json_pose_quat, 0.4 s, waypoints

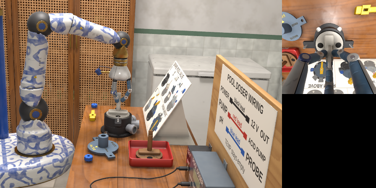R 413 0 991, 0 0 -100, 75 66 0, 13, tips 0 -13 147, 13 9 147, -12 8 147. Camera -85 -1486 1507, 36 89 -30, 93 -36 6
{"arm": {"position": [0.413, 0.000, 0.991], "rotation": [0.001, -0.411, -0.912, -0.002], "gripper": 0.013, "thumb": [0.000, -0.013, 0.147], "index": [0.013, 0.009, 0.147], "middle": [-0.012, 0.008, 0.147]}}

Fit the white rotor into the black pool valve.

{"arm": {"position": [0.413, 0.000, 0.961], "gripper": 0.000, "thumb": [0.000, -0.006, 0.144], "index": [0.004, 0.005, 0.143], "middle": [-0.003, 0.004, 0.143]}}
